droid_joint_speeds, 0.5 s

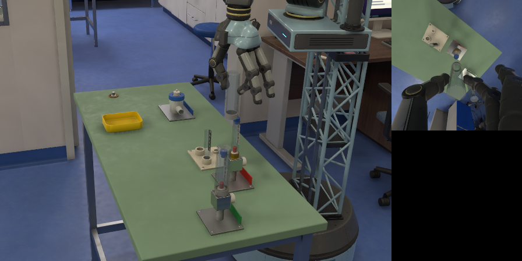R joints -50 52 22 60 -19 71 -64, 485 746 312, 0 0 -100, -69 72 0, 28, tips 0 -27 175, 30 95 176, 0 24 178, -30 95 177. Torso joints 635. Camera 759 2028 791, -12 -90 -43, -99 12 3

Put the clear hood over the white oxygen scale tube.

[0.03, -0.12, 0.01, 0.27, 0.01, -0.14, 0.05, 0.91, 0.000, 0.000, 0.000, 0.000, 0.000, 0.000, 0.000, 0.000, 0.000, 0.000, 0.000, 0.000, 0.000]
